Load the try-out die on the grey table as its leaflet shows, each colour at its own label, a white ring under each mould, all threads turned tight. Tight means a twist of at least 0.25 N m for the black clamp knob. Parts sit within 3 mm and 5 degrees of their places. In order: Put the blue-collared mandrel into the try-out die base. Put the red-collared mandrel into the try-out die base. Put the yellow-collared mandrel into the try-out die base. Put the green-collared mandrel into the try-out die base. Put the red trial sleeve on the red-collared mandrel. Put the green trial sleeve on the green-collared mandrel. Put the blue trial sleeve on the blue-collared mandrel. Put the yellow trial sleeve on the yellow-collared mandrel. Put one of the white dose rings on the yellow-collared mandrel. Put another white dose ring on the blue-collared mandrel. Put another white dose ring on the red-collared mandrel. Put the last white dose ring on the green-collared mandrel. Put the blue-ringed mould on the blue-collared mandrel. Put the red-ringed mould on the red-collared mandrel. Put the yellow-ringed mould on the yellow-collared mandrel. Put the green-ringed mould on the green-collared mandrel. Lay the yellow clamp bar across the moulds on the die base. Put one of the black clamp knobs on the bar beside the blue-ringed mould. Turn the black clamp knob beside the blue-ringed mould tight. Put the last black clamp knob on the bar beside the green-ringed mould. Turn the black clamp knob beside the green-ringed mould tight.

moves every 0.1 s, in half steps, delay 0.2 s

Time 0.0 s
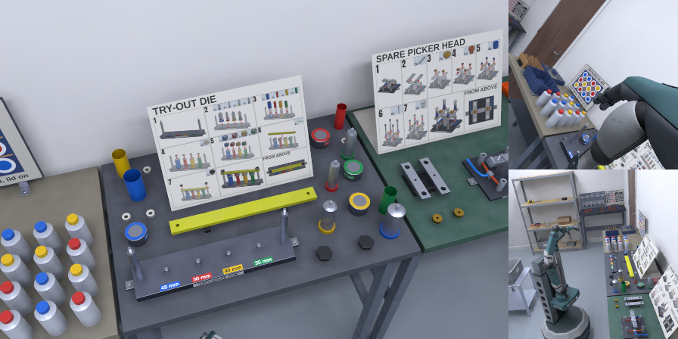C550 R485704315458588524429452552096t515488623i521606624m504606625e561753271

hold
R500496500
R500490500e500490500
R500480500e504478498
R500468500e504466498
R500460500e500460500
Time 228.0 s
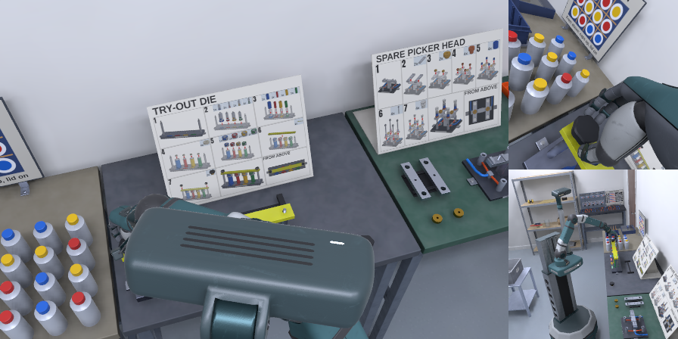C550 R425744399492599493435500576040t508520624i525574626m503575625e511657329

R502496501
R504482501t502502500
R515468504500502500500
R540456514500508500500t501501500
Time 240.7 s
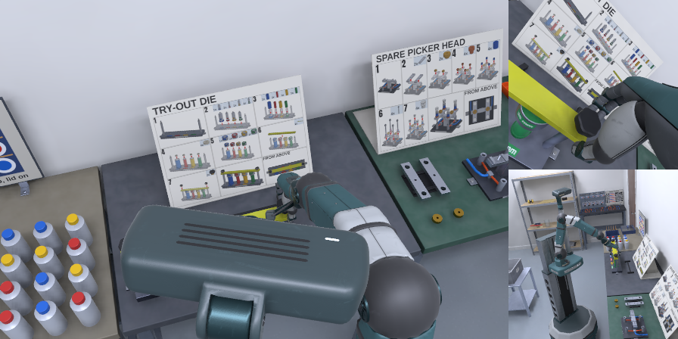C550 R518744422500600500481500598045t516520625i522583626m505577626e541646319

R461504540500492500500i500499500m500502500
R438502497500486500500
R423496478502482501500
R415498479502482501500t509505500
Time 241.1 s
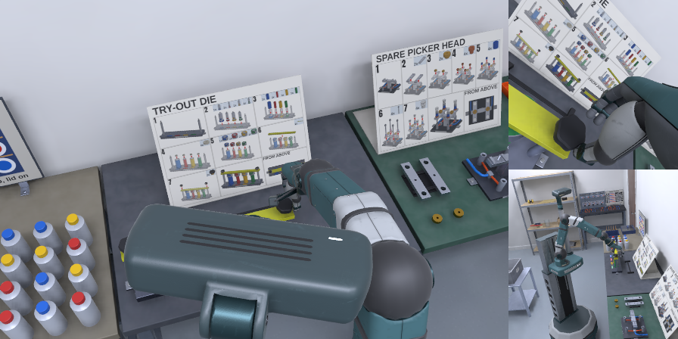C550 R518744430500600499482501598040t513518625i521573626m504573625e541648326

R450500463500488500500t510511500
R504502440500498500500t503505499
R547496460502508501500t500501500
R567498502500516500500
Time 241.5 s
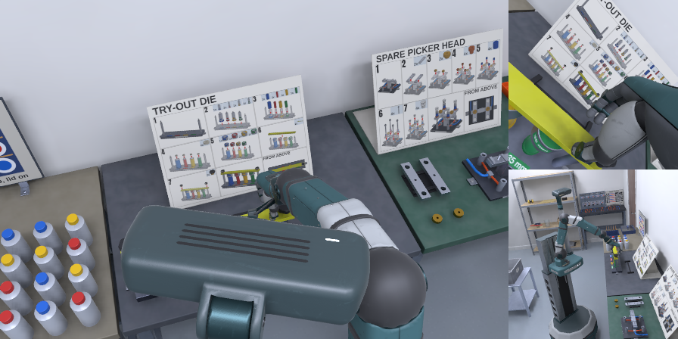C550 R504744421501600500470500595040t517520624i521574625m504574625e538648323

R585504521497520500500m498493499
R593502518497520500500
R557502535i498490499m499490498
R503500561i499492499m500498500
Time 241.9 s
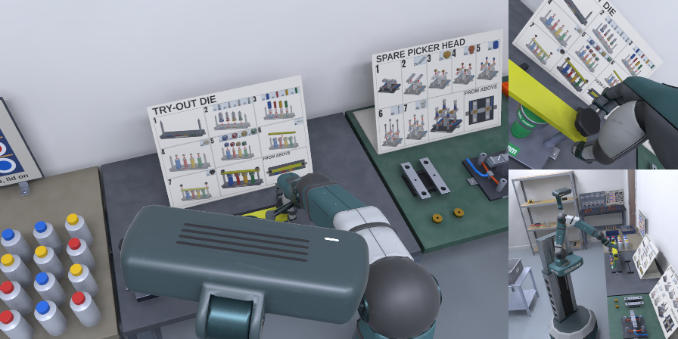C550 R518744422500600500480500598046t516520624i522583626m505577626e541646319

R461504540500494500500i500498500m500501500
R437502496500486500500i500501500
R423496478500482500500
R416498480502482501500
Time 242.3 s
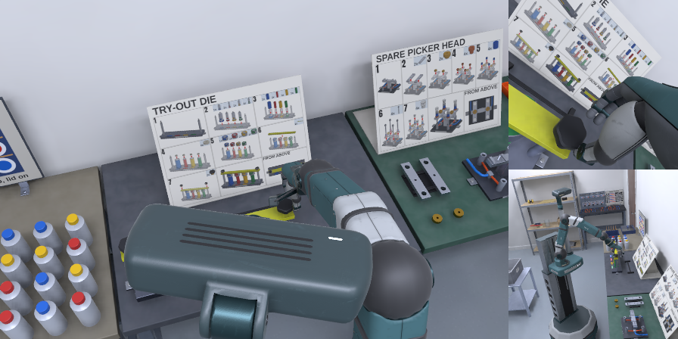C550 R516744429500600499480501598041t509518624i521573625m504574625e540648326

R450500463502490501500t510510500
R503502438t503505499
R547496460500508500500t500501500
R569500503500516500500
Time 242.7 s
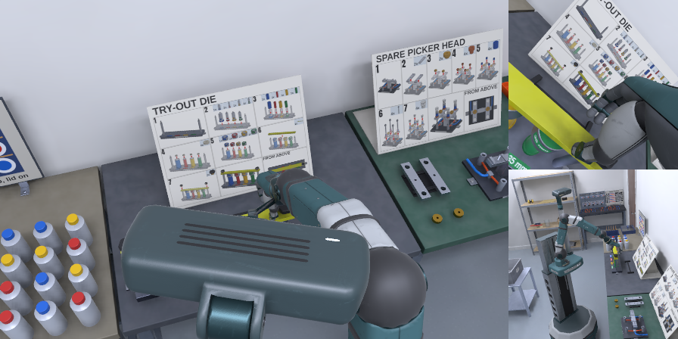C550 R504744421501600500470500595040t517519624i521575625m504574625e538648323

R585504521497520500500
R593502518497520500500m498488499
R557502535t499500500i499490500m499490499
R501500560i500492500m500498500
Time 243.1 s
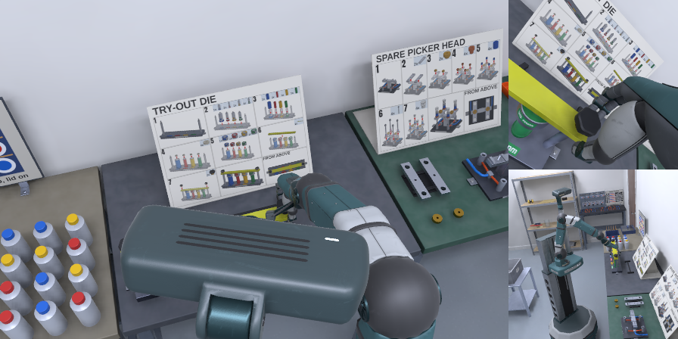C550 R518744422500600500481500598046t516520624i522584626m504578625e541646319

R461504540500492500500i500498500
R438500497501486498500m500502500
R423496478502482501500i500501500
R415498479502482501500t509504500
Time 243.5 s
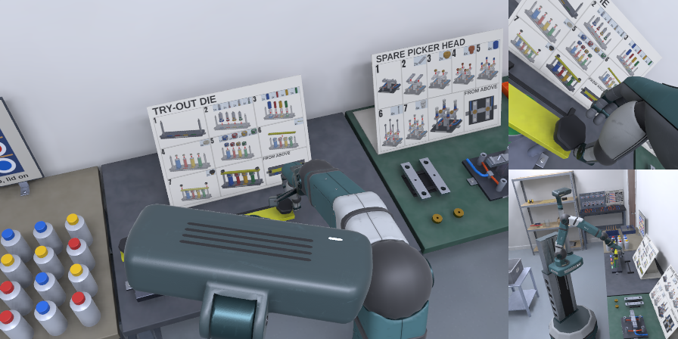C550 R518744430501600499481501598039t512519624i521573625m504573625e540648326

R450500463500490500500t511511500
R504502440t504505500
R547496460502508501500t500501500
R567498502500516500500
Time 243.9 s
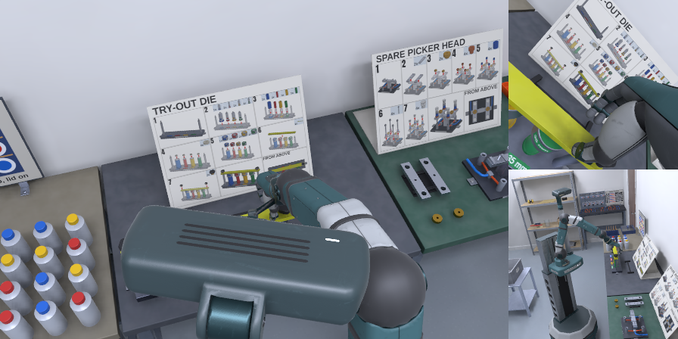C550 R504744423501600500470500595040t515519624i521574625m504574625e538648323

R585504521497520500500
R594502513497520500500m498488498
R567502499498514499500i498490499m499490498
Ri499491499m500498500
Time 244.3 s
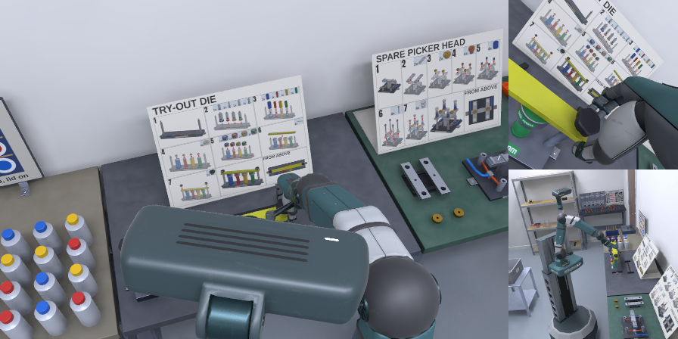C550 R518744422500600500481500598046t515520624i523584626m504577626e541646319

R508500503i500498500
Ri500501500m500502501
hold
R500500500500500500500m500501500
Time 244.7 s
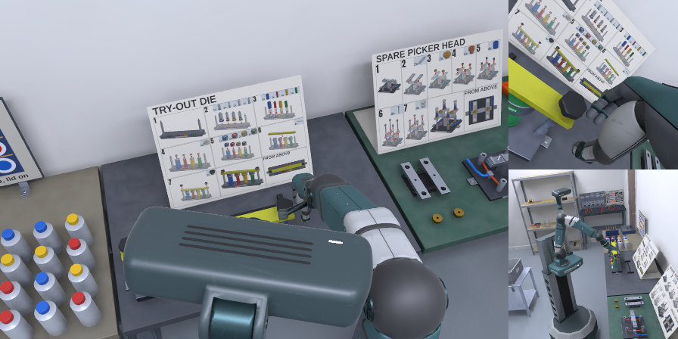C550 R523744422501600500485500599038t515520624i521573625m504573625e542646319

R495500519
R489500553
R469502552500494500500
R442502513500488500500
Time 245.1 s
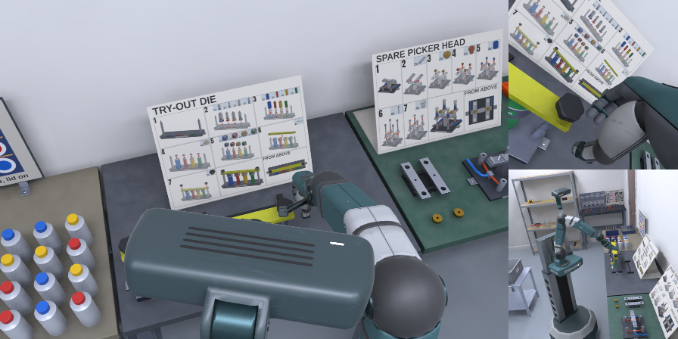C550 R523744425501600500485500599040t515520624i521574625m504574625e542647320

R425498482502484501500
R415498479502482501500
R431500474500486500500t510508500
R475502447500494500500t507510500
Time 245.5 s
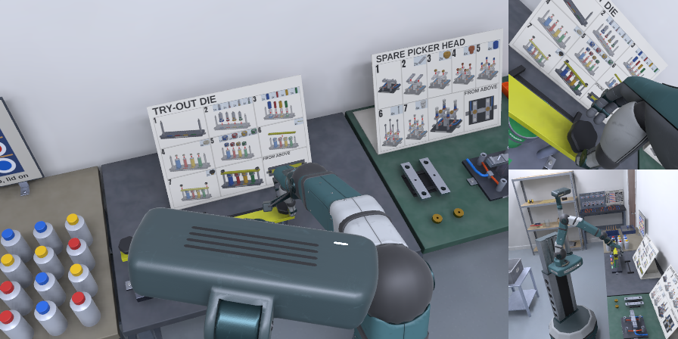C550 R511744426501600500475500597048t508511624i521574625m504574625e539648325

R525498446502502501500t502503500
R558496482502512501500t499500500
R574502516497518500500
R595504519497522500500t499499500m497488498
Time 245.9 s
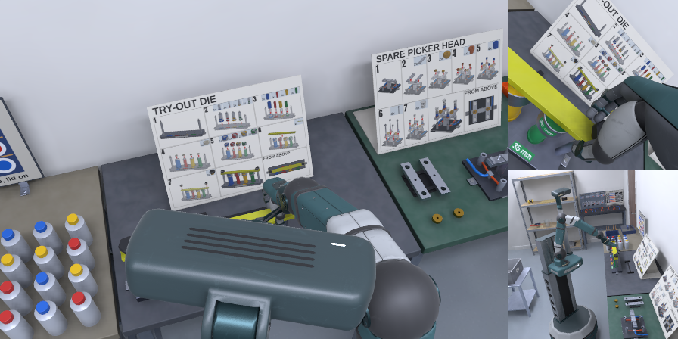C550 R508744418500600501472499596043t517520624i521574625m506582627e540646319

R578504521497516500500t500496500i498498500m498490498
R525500545i498494499m499499499
R476502550500496500500m500503500
R448502517501488498500i501500500
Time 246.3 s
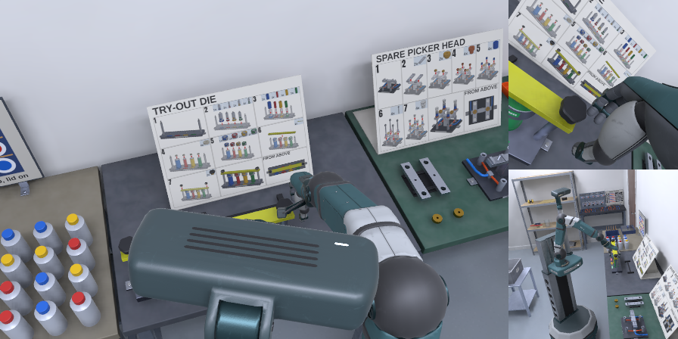C550 R522744422500600500484500599042t515519624i521578625m504574625e542647320

R437496486501484498500
R426496480502484501500
R439500474500488500500t506505500
R480502454
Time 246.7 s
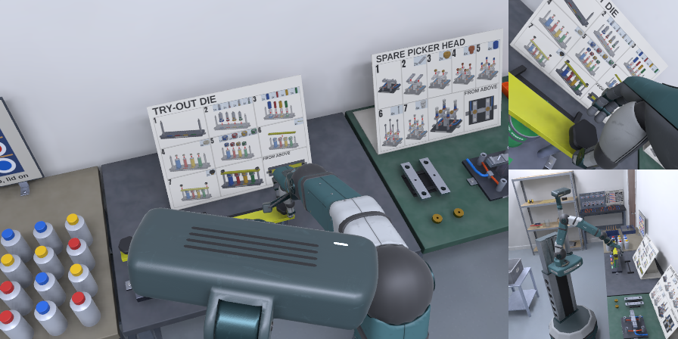C550 R513744427501600500476500597051t510512624i521578625m504577625e540648325

R523498455502504501500t501501500
R552498485502512501500t499500500
R567502512497516500500
R580502518497518500500m499491499
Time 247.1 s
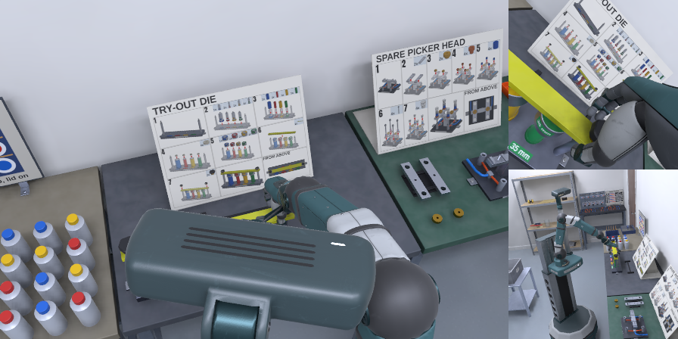C550 R509744419500600501473499596050t516516624i522578625m505584626e540647319

R565502524498514499500i498495500m499491499
R524500544500506500500i498493500m500498500
R482502545500498500500i499498500
R453502514500490500500m500502500
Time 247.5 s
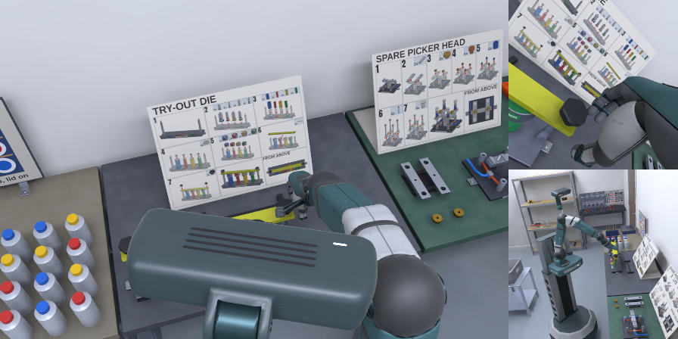C550 R521744424500600500483500599046t515516624i521578625m504576625e542647321

R437498486500484500500i500501500
R426498480500484500500t504501500
R440500473502488501500t507505500
R480502454500494500500t505505500
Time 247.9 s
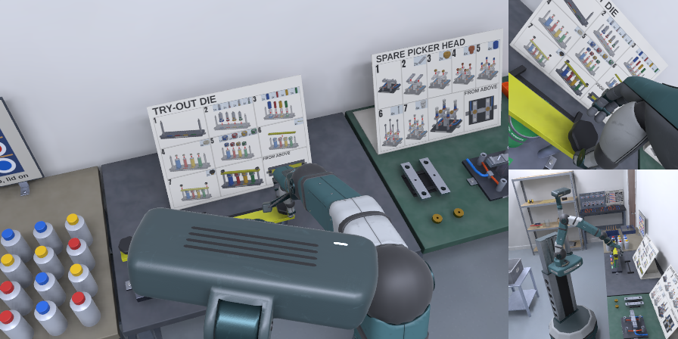C550 R511744426501600500475501597052t510511624i521577625m504578625e539648325

R523498455500502500500t501502500
R551498487500512500500t499500500
R567502512500516500500
R583502517500518500500m498492499
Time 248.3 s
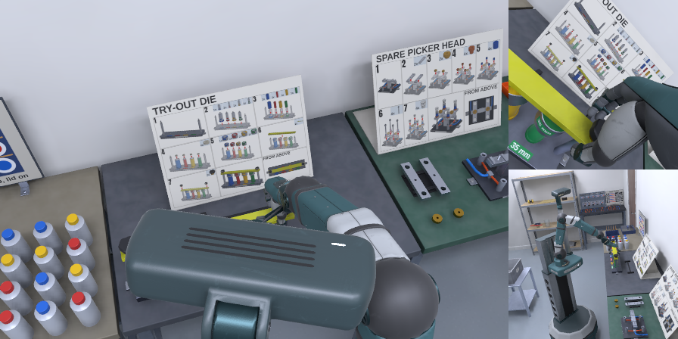C550 R509744419501600501473500596049t516516624i521578625m506583626e540647319

R567500515500512497500t500503500i499493499m499499499
R524498521501496493500t500509499i499488499m500502500
R491498524501482488500t500499500i500499500m500499500
R483500509503478487500
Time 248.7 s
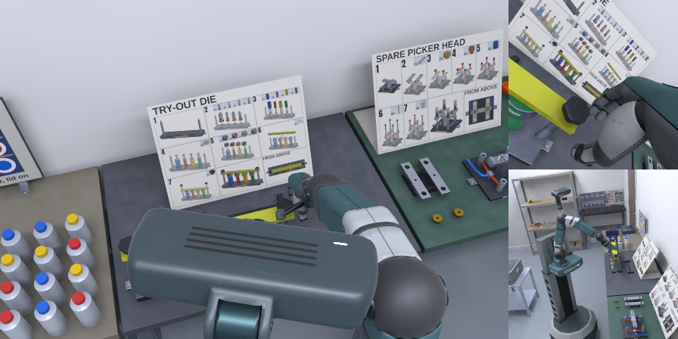C550 R521744423501600501481500598046t515518624i521577625m504581625e542647320

R482500496503476487500
R482500494506476487500i500502500
R481500495506476487500
R484500495506478487500
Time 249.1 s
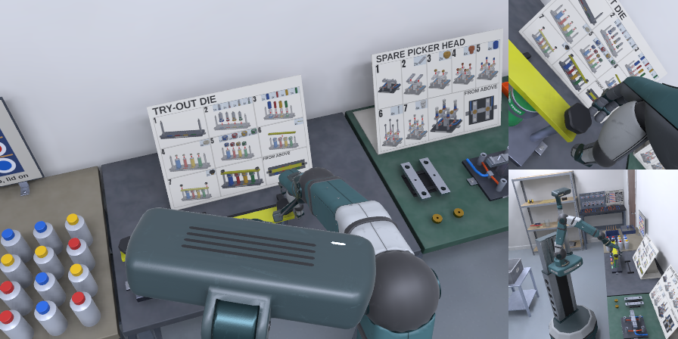C550 R518744425511599504465500594047t515516624i521577625m504579625e541647322

R488500496507480488500
R488500496507480488500
R490500497507480488500
R492500497507482488500
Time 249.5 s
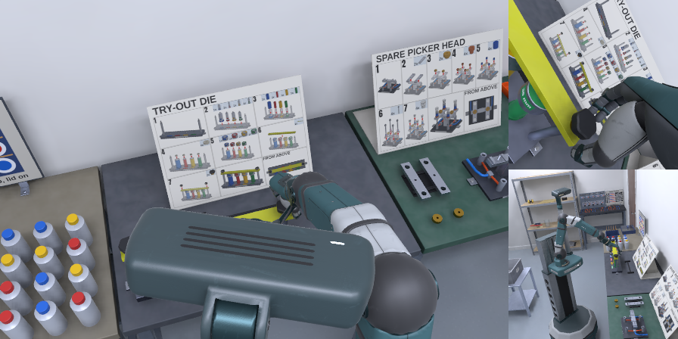C550 R515744424520597512449500586048t515516624i521578625m504579625e540647321

R495500496506484489500
R495502496507484491500
R497502498506488492500
R498500499504494495500
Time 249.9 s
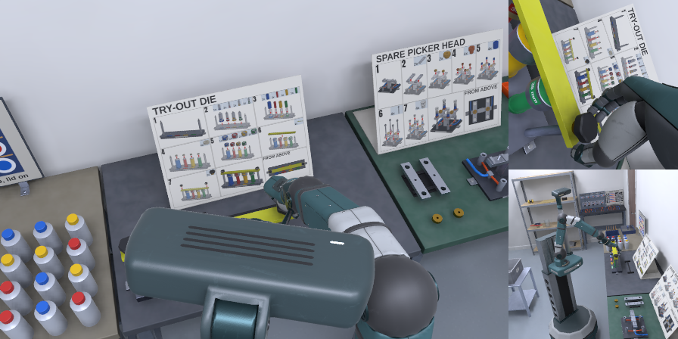C550 R514744424526594520438500578048t515516624i521578625m504579625e540647320

hold
hold
R497500500
R497500500500500500500t500507500i500496500m500498500
R497502500t500504500i500495500m500496500
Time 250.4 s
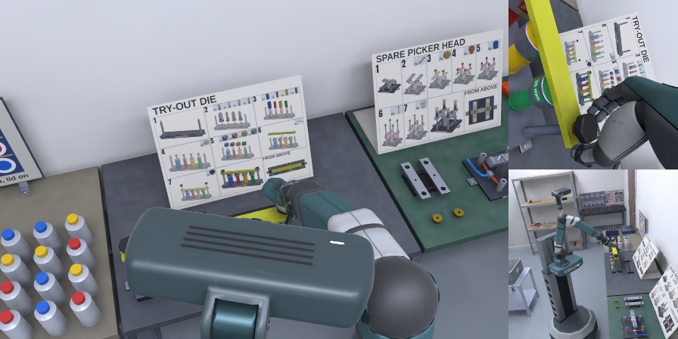C550 R514744424528593524435500576048t515516624i521578625m504579625e540647320

Rt500504500i500495500m500495500
Rt500503500i500495500m500495500
Ri500495500m500495500
Rt500498500i500501500m500495500
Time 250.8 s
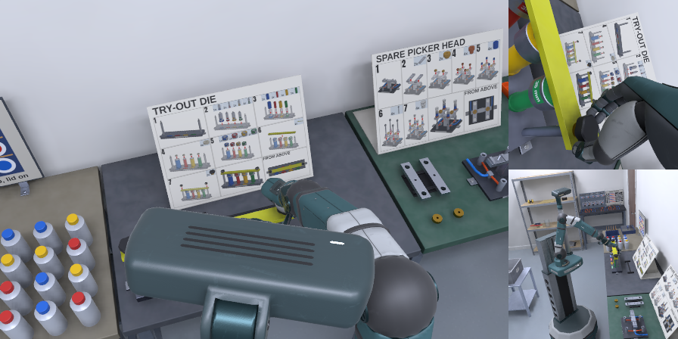C550 R513744424527593524434500575039t515520624i521574625m504575625e540647320

Rt500498500i500501500m500495500
Rt501513498i500490498m500497499
Rt502526494i499482496m500493498
Rt502527492i499481495m500492497
R500498500499502502500
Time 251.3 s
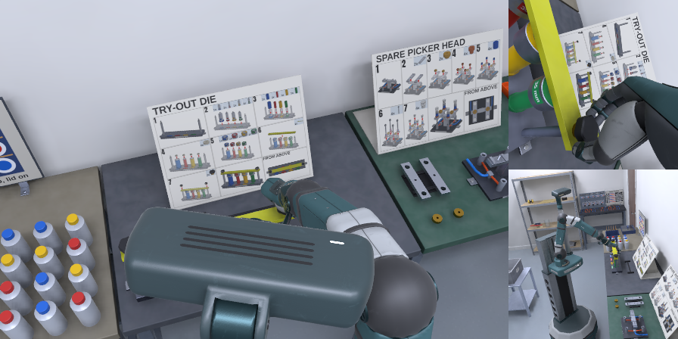C550 R513744424527593524434500575037t515520624i521573626m504570626e540647320

R502498501494510508500t503527492i499481495m500490497
R503498502490520513500
R503498502488524516500t504528491i499480494
R505498504489526517500t506533489i499478493m501488496
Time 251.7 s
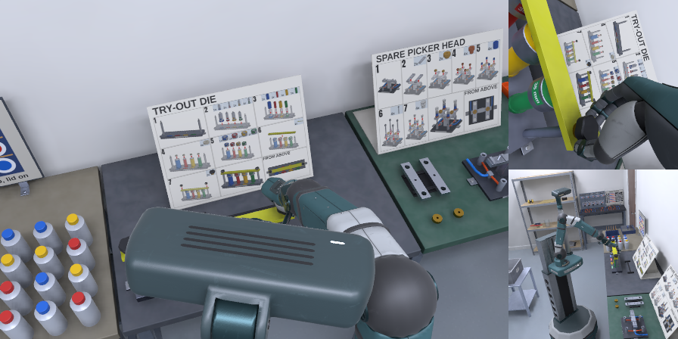C550 R513744424526594521437500578033t514523624i521571625m504570625e540647320

R508498503491528518500t508536487i499476492m501487496
R506498502491528518500t508538485i499475491m501487495
R506498502492528517500t509538485
R509498502494528518500
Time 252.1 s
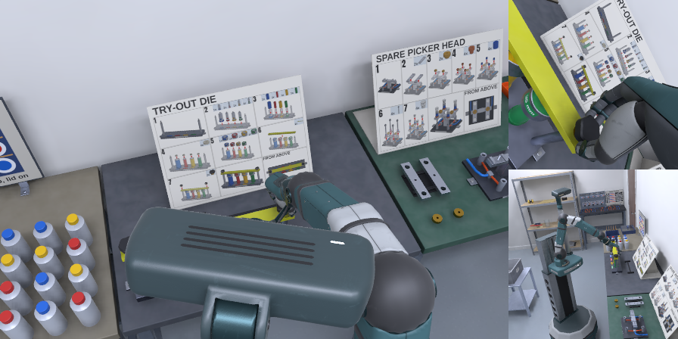C550 R513744424516598509453500588032t512523624i521570625m504570625e540647322

R509498502494528518500
R507498501495528519500
R507498501495528519500t512538485
R507498501497530520500
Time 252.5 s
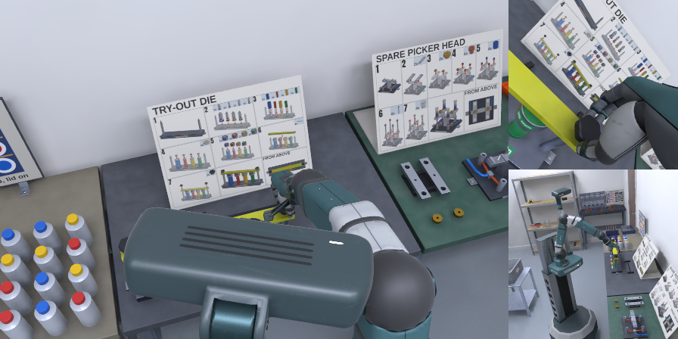C550 R513744424504600501472500596032t510523624i521570625m504570624e540647322

R510498500499530520500
R508500499499528520500t515538485m500486496
R508500499499528520500
R508500499501528521500t517538485
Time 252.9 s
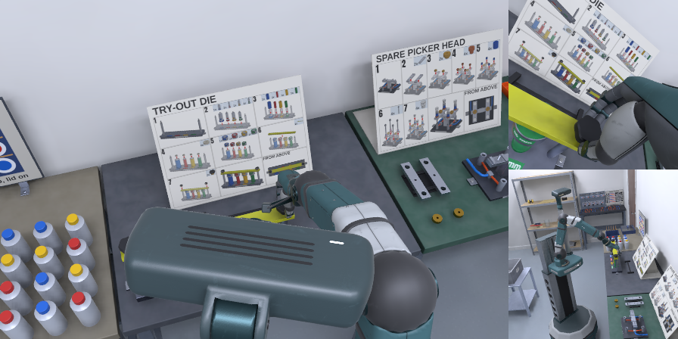C550 R513744424492600499489500599032t508523624i522570625m505571624e541647322

R508500499501528521500
R510500497502526520500t519537485i498475491
R510500497502518514500
hold
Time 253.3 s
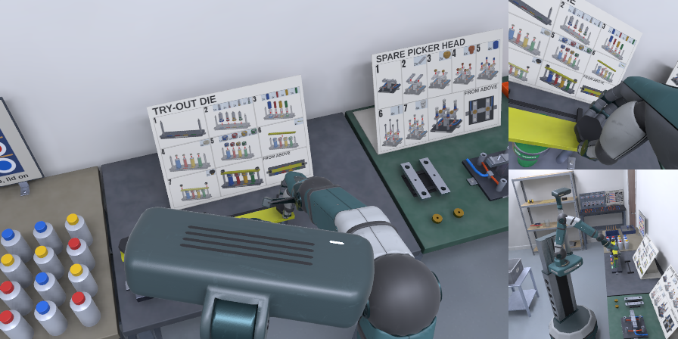C550 R513744424477597502509500600031t509524624i522570625m504571625e541647321

R507498501
Rt517536485i495474490m500484495
Rt514528491i496480494m500488497
Rt505510498i499493498m500496499
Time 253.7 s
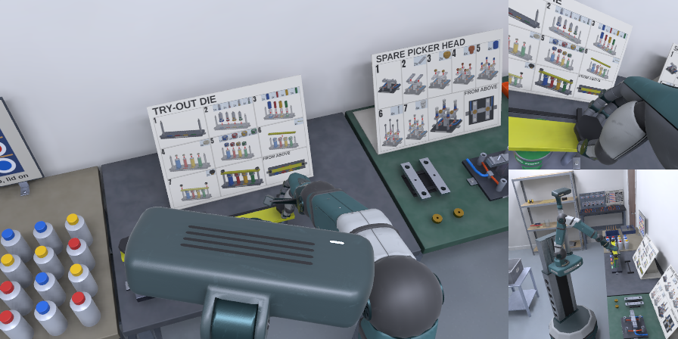C550 R513744424471595505518500598031t511525624i525570625m504571625e541647320

Rt499499500i502501500m501501500
Rt499497500i501503500m501503500
Rt499496500i501505500m500505500
Rt502493500i499506500m500508500
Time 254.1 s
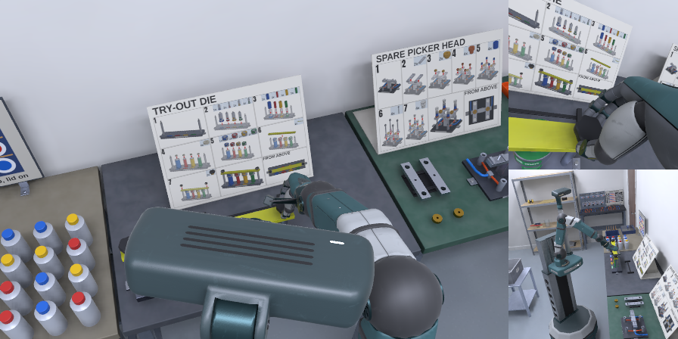C550 R513744424470595505518500598034t511523624i524571626m504572625e541647320

Rt503495500i497505499m500503500
Rt503498500i497501499m500499500
R500500500501498498500t502498500i498501500m500499500
R500500500499490492500t501499500
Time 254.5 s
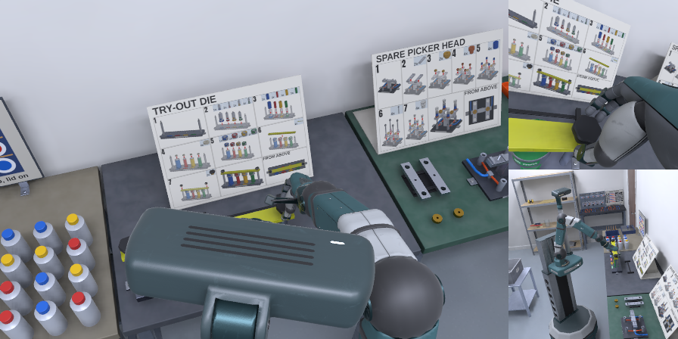C550 R514744424470595506519500598047t513517624i524577625m504579625e541647320

R500500500497482485500
R497500500496478482500
R497500500499476482500
R497500500499474482500
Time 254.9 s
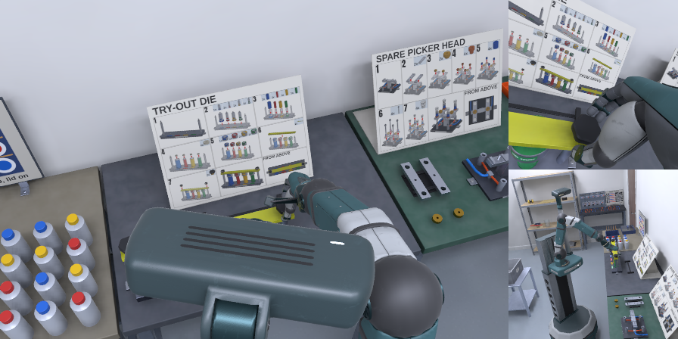C550 R514744424476597503512500599048t514515624i522578625m504578625e541647320

R494498501499474482500
R494498501501474483500
R497500500502476484500
R498500499504476482500
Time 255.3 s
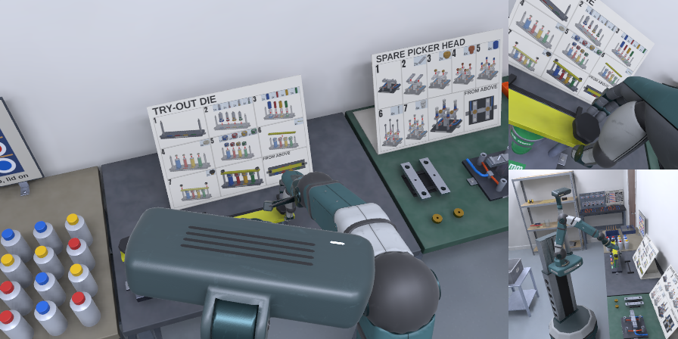C550 R514744424490599499493500600048t514515624i522578625m504578625e541647322

R496500499504474482500
R496500499504474482500
R497500498505474484500
R497500498505476484500
